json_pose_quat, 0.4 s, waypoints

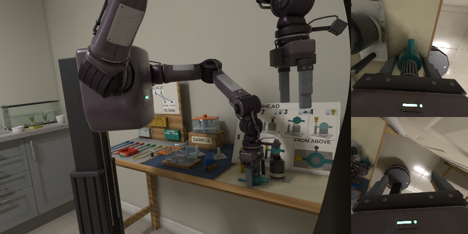R 535 -289 346, 0 0 -100, 0 -100 0, 110. L 498 38 15, 0 0 -100, -54 -84 0, 66. Base. Camera 342 -845 412, -13 98 -15, 99 12 -10
{"right": {"position": [0.535, -0.289, 0.346], "rotation": [0.001, -1.000, 0.000, 0.001], "gripper": 0.110}, "left": {"position": [0.498, 0.038, 0.015], "rotation": [0.001, 0.960, -0.281, 0.000], "gripper": 0.066}, "base": [0.000, 0.000, 0.000]}

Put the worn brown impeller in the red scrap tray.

{"right": {"position": [0.535, -0.290, 0.346], "rotation": [0.000, -1.000, 0.000, 0.000]}, "left": {"position": [0.499, 0.038, 0.056]}}
